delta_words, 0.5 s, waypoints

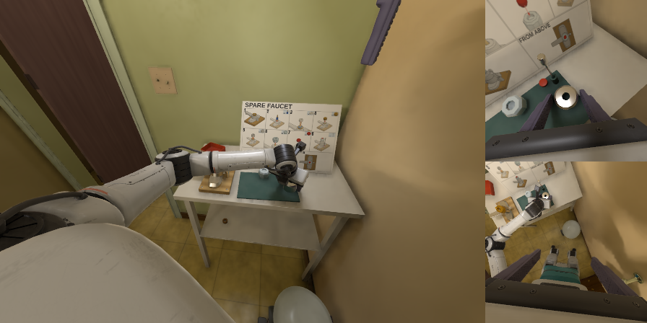R 185 8 152, 0 100 0, 79 0 -62, 128. L 200 485 487, 32 84 43, 80 0 -60, 69. Base. Head 38 37. Camera 514, 0 60 80, 100 0 0

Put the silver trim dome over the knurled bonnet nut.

R up 1 L close 27 B500500500 E496496
